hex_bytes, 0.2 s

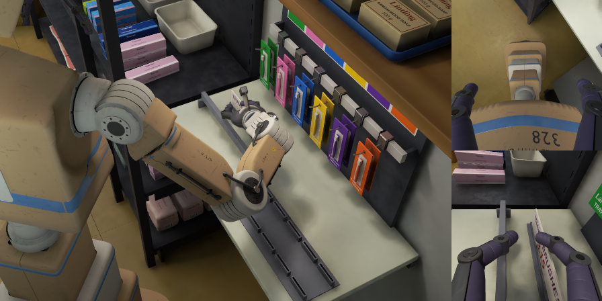R 41 1020 1124, -25 45 86, 94 -8 32, 22, tips 0 -19 146, 0 19 147. L -372 687 1023, 0 100 0, 98 0 -21, 126, tips 0 75 146, 0 -74 147. Base. Camera 1124, 1 73 68, 100 -1 0

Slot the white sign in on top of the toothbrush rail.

7C488382481A8017F4D2E800800800800800800801806803800800800000800800800800800800800800800
